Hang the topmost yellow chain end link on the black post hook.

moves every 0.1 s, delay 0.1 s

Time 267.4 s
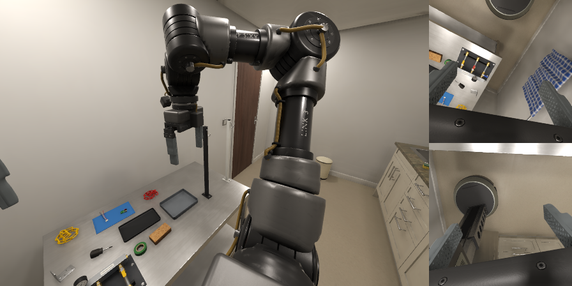C522 R480548343500600500542500591110e543485337 L443527262500600500458500409110e456472192 E436522

hold
E507500
E525501
R500500500 L500500500 E551503
E581504
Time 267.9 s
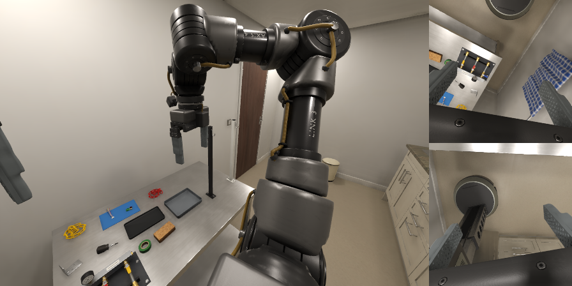C522 R490548345500600500550500586110e553485333 L447527267500600500450500414110e454472196 E441522

E609505
E634507
E652508
E662508
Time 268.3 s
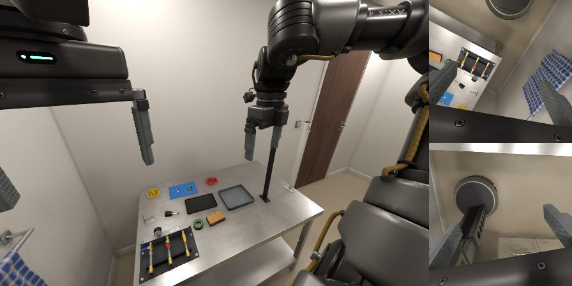C524 R560547329500600500591500542110e605484283 L480526290500600500409500458110e445471228 E476524

E667508
E664508
E652508
E634507
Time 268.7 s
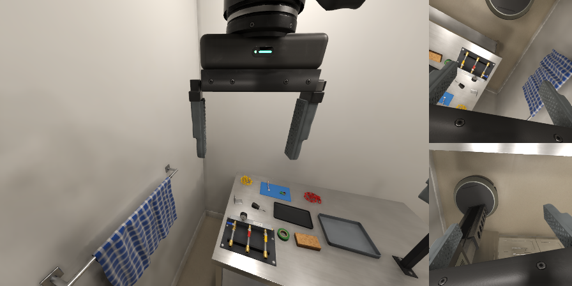C526 R608546274500600500598500481110e618484211 L521526290500600500402500519110e456470260 E512526

E611505
E582504
E551502
hold
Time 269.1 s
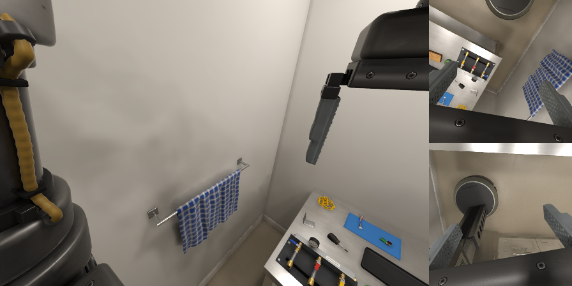C527 R618546227500600500582500443110e602483165 L544525276500600500418500557110e473470275 E535527

hold
hold
hold
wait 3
B503500495
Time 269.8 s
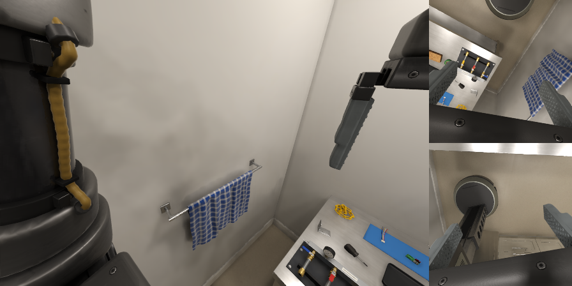C527 R618546223500600500580500440110e600483162 L546525275500600500420500560110e475470276 E537527

B509500485
B517500471
B525499458
R504501502 B532498447
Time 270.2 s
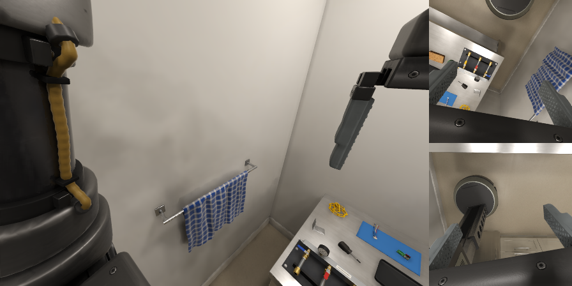C527 R619546223500600500580500440110e601483162 L546525275501600500420500560110e476470277 E537527

R504501501 L505501502 B537498440
B541498434
B544497427
B545497423
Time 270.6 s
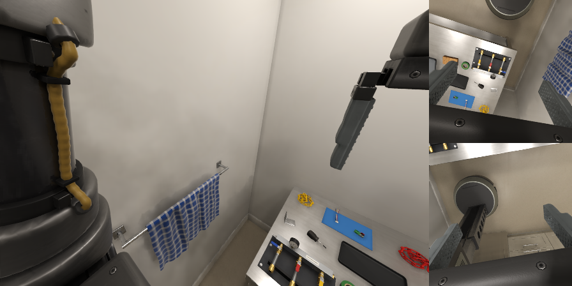C527 R618546223500600500580500440110e599483160 L546525275500600500420500560110e479470278 E537527

R500500498 B546497424
B545497427
B541497432
B538497438
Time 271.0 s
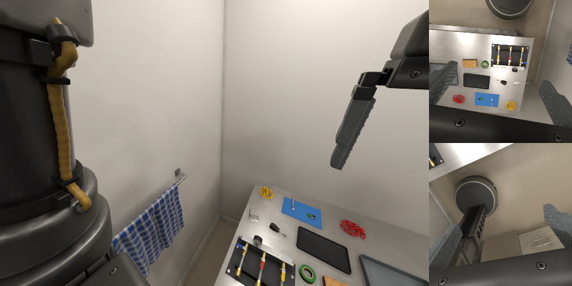C527 R618546222500600500580500440110e599483161 L546525275500600500420500560110e475470275 E537527

B533498447
B526499458
R498499499 B519499470
R497499500 L496499498 B511499481
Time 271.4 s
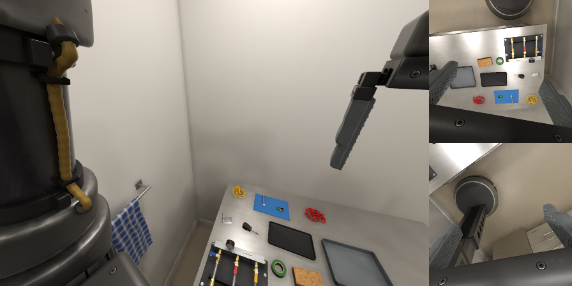C527 R618546222500600500580500440110e599483161 L546525275500600500420500560110e475470276 E537527

B504499492
B500499493
L497499499 B500499483
B500499471
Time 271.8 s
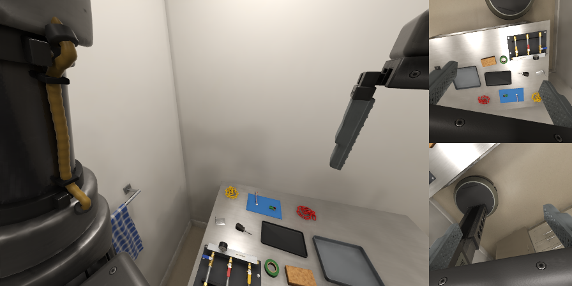C527 R618546223500600500580500440110e599483160 L546525275500600500420500560110e476470276 E537527

B500499462
B500499453
R501500498 B500499444
L500500498 B500499438
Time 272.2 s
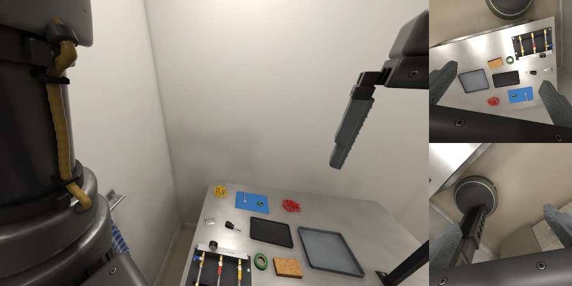C527 R618546223500600500580500440110e598483159 L546525275500600500420500560110e476470276 E537527

B500499432
B499499427
B499499422
B500499420
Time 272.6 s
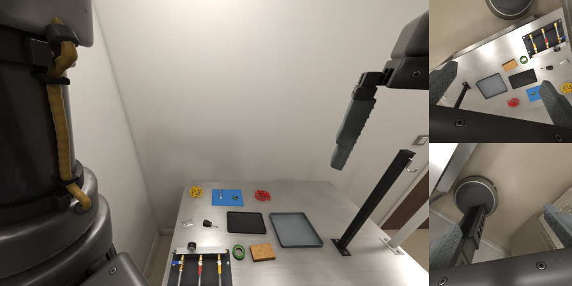C527 R618546222500600500580500440110e598483158 L546525275500600500420500560110e477470276 E537527

B500499419
B499499421
B499499424
B499499427
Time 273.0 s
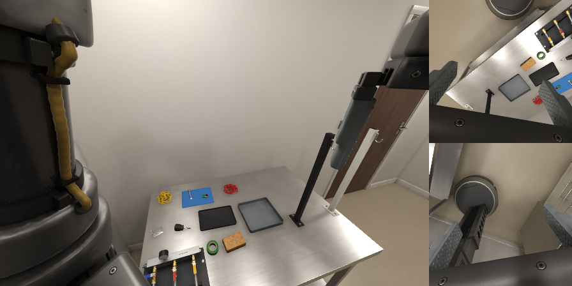C527 R618546223500600500580500440110e597483158 L546525275500600500420500560110e476470276 E537527

B499499431
B500499438
B500499445
B499499453
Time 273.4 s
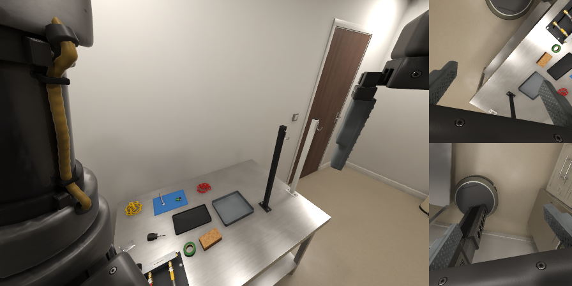C527 R618546223500600500580500440110e598483160 L546525275500600500420500560110e476470276 E537527

B499499463
R499500501 B499499473
L498500501 B499499483
R499500502 L498500502 B499499493
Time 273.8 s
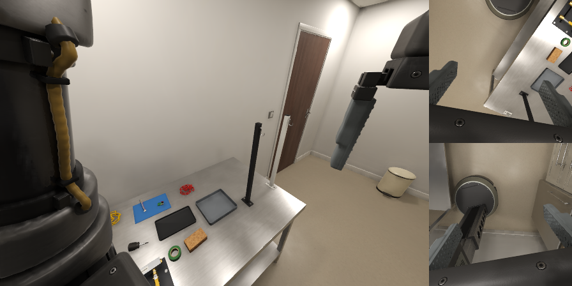C527 R618546223500600500580500440110e599483161 L546525275500600500420500560110e475470276 E537527

hold
hold
hold
hold
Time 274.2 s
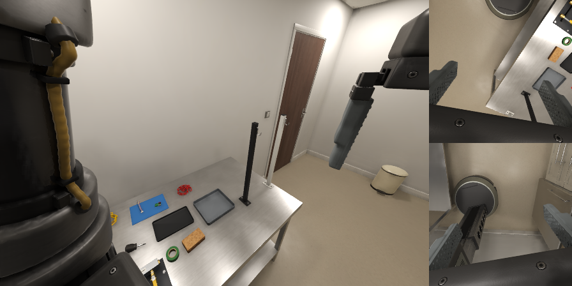C527 R618546223500600500580500440110e600483161 L546525275500600500420500560110e475470276 E537527

hold
R500502499 L500502499 B500500500
R500507500e500507500 L500507500e500507500
R500514501e499515500 L500514501e500515499
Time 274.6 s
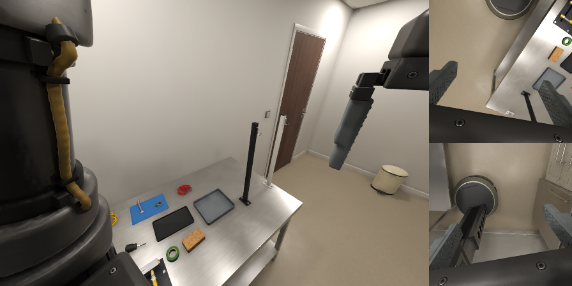C527 R619546223500600500580500440110e600483162 L546526275500600500420500560110e475470277 E537527

R500521501e500521500 L500521501e500521500
R500526500e503524499 L500526501e500522505
R499526500e503524499 L500526500e500522505
R499522500e501522500 L500522500e500521501
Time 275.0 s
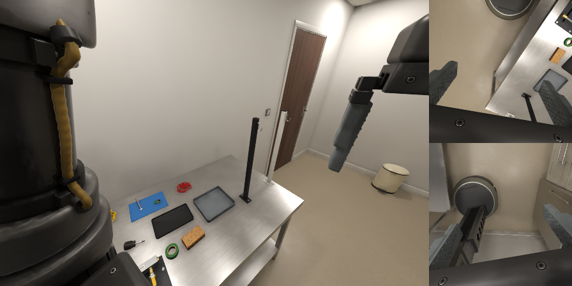C527 R618548223500600500580500440110e601485161 L546527275500600500420500560110e475471278 E537527

R500521500e500521500 L499520500e500521501
R500520500e500521500 L499520500e500521500
R499520500e500521500 L499520500e499521500
R499521500e500521500 L500521500e500521500
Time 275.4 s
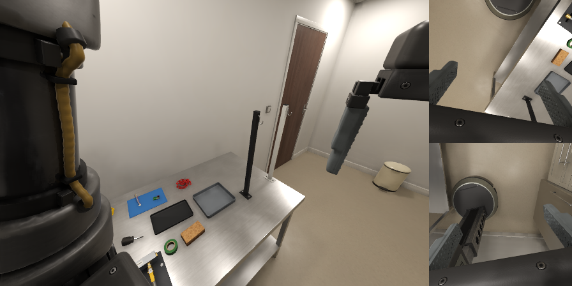C527 R618548223500600500580500440110e601485161 L546527275500600500420500560110e475471278 E537527

R500520500e499520500 L500520500e500521499
R500518500e498520501 L500518500e500521497
R500514500e495517502 L500514500e499520492
Re496510501 L499507499e499512494
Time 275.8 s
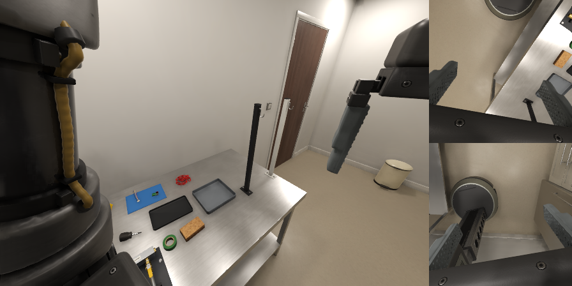C527 R618547223500600500580500440110e600485162 L546526275500600500420500560110e475471276 E537527

hold
L499500500
hold
hold
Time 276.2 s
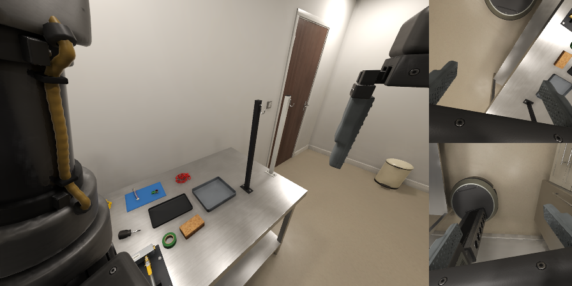C527 R618546223500600500580500440110e600483162 L546525275500600500420500560110e475470276 E537527

L498508506500495500500
L495516513501488501494
L491524522501481501500
L488531528501476501490
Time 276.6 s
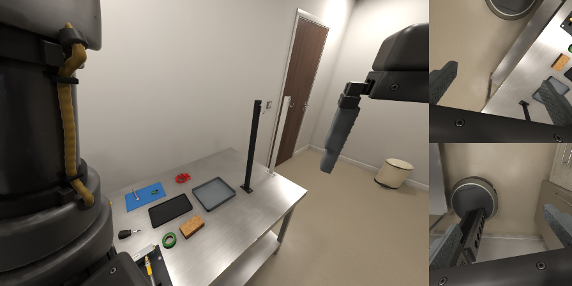C527 R618546223500600500580500440110e599483162 L544530279499600501413499550105e475471284 E537527

L485536533501473502500
L484537535501472502495
L483537535502472501500
L481536535503472501495
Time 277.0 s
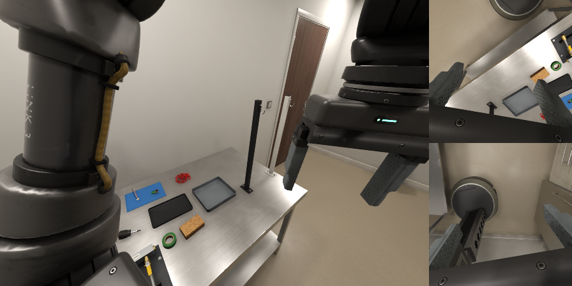C527 R618546223500600500580500440110e600483162 L538545292496600501401496512095e473476304 E537527

L478536535502473501500
L477535536502474501496
L476533537502475501500
L475531536503476502495
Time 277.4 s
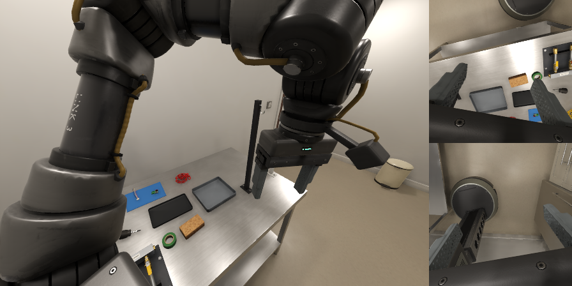C527 R618546223500600500580500440110e600483162 L528562309494600503405495468086e469484321 E537527

L473532537503476502500
L473530536503477501496
L472529535503477500500e479516523
L469529536503477501495e477515520
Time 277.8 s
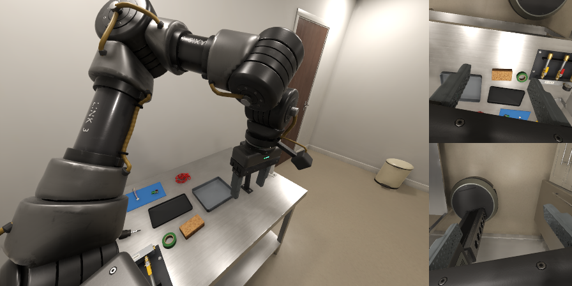C527 R618546223500600500580500440110e599483162 L516575325491600504423496437077e461492333 E537527

L468527536503478501500e477510513
L468525536504478501496e477510512
L467525535504477500500e476515515
L467525535504478500495e475519517
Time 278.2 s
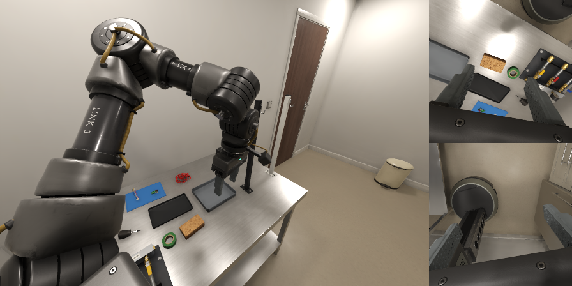C527 R618546223500600500580500440110e600483162 L504585338488599505444498417068e450497340 E537527

L466524535504479500500e475520516
L464523535504478501495e474520515
L464522534504478501500e473519512
L463521533504479500496
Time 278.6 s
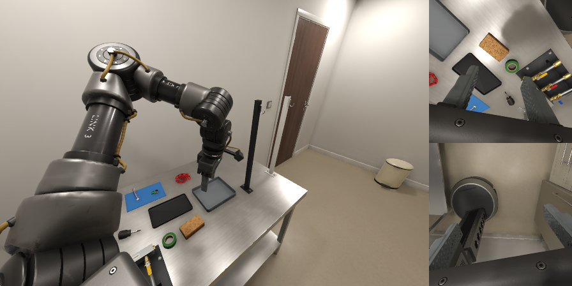C527 R618546223500600500580500440110e600483162 L489596353486599506474502403058e439506346 E537527

L462521533505479500500
L461521533505479500495
L461520533505478500500
L461519532505479500495e475518503
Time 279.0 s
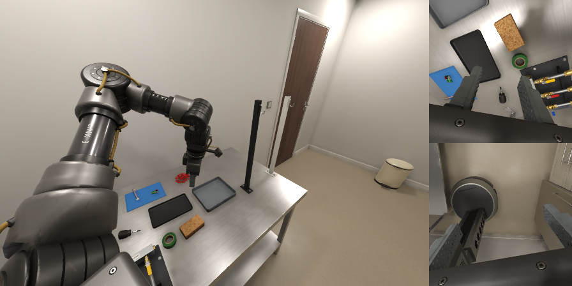C527 R618546223500600500580500440110e600483162 L472605367484599507506508400049e426516349 E537527

L459519532505479500500
L458518531505479500495
L458517530505478500500
L457517529506478500495
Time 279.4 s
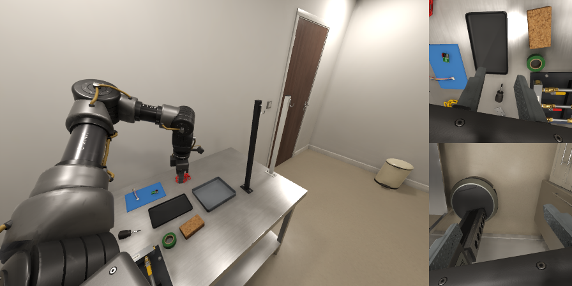C527 R618546223500600500580500440110e600483162 L454613380482598508537514408039e415525350 E537527

L456517529506478500500
L456516528506478500497
L456516527506478500500
L455516526506478500500
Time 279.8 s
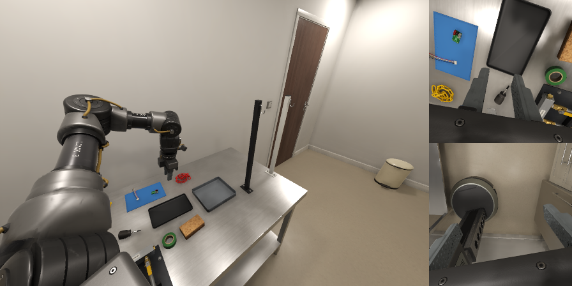C527 R618546223500600500580500440110e600483162 L435621392480598509565520426031e406534348 E537527

L454515525506478500500
L454514524507478500500
L452515522507477500500e485523496
L451515521508476499500e484528496
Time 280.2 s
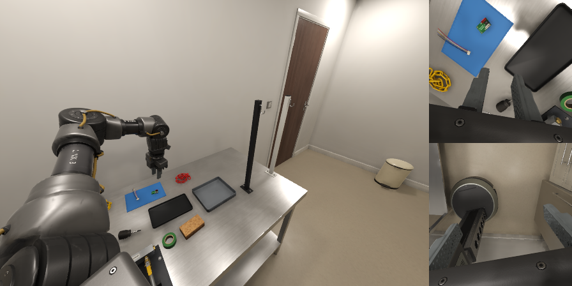C527 R618546223500600500580500440110e600483162 L415628401477597510585525453031e399543347 E537527

L450515519508476499500e486527496
L450515517508476499500e490522497
L449515514508475499500e492519497
L450514512509475499500e493515497
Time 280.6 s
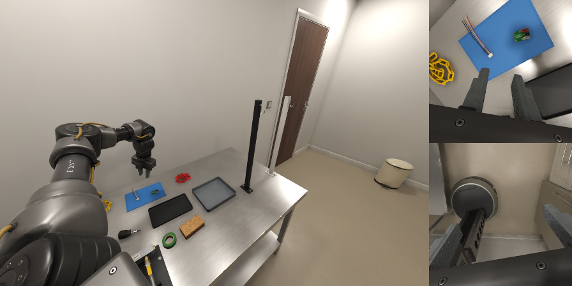C527 R618546223500600500580500440110e600483162 L394635408475596511596526489031e395553346 E537527

L450515509509474499500e494517498
L449516506510473499500
L448516501510472499500
L449516497511472499500
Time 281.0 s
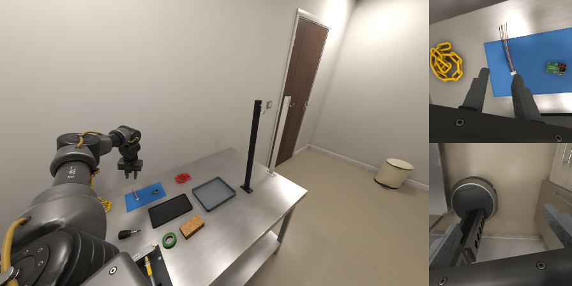C527 R618546223500600500580500440110e600483162 L372642411471595512592524530031e393560345 E537527

L451517491511472498500
L452518486511471498500
L455517480511471498500
L457517474512471498500
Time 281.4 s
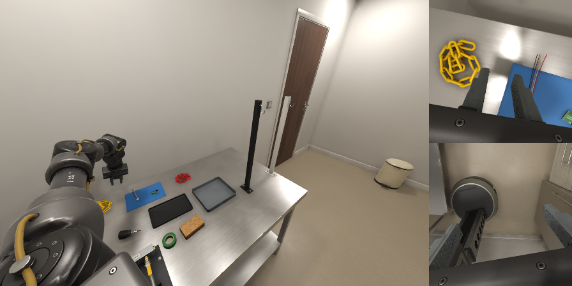C527 R618546223500600500580500440110e600483162 L348651404468594513567513573031e387565340 E537527

L464516472511474498500
L470515472509478498500
L479511478507484498500
L487507485504489499500
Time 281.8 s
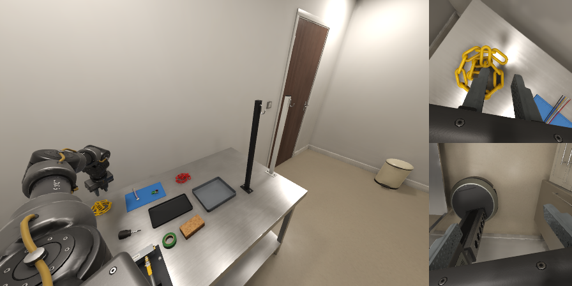C527 R618546223500600500580500440110e600483162 L335657393466593515539500592031e378566330 E537527

L494503493502495500500
L498501497
hold
hold
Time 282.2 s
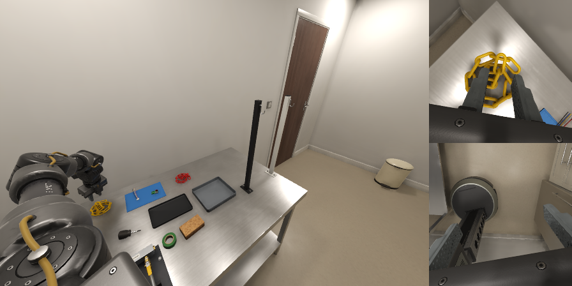C527 R618546223500600500580500440110e600483162 L333658391465592515535498594031e377566328 E537527

L498508502
L495517503
L492523504
L491525505
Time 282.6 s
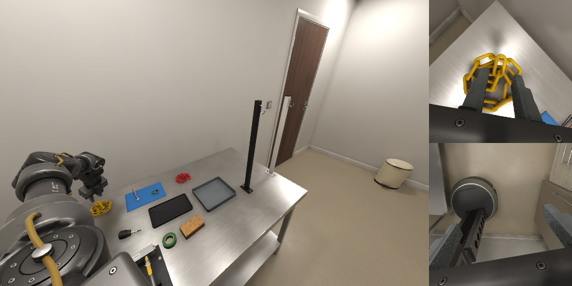C527 R618546223500600500580500440110e600483162 L332663392465592515535498594031e381568333 E537527

L492521504e514522512
L494515502
L495511501500499500500
L497508502
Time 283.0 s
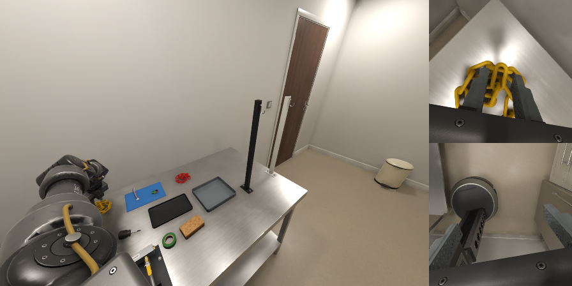C527 R618546223500600500580500440110e600483162 L328671393465593515535498594031e386576337 E537527

L499505501
hold
L500500500
L499500499500500500469
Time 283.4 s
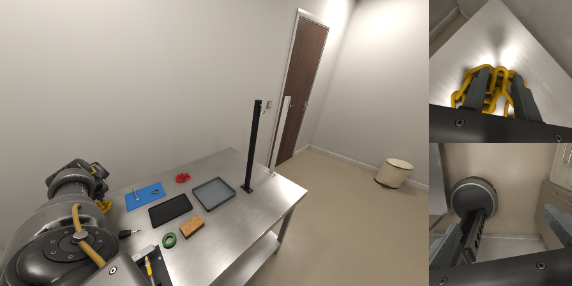C527 R618546223500600500580500440110e600483162 L328673393465593515535498594031e387578338 E537527

hold
L500500500
hold
hold
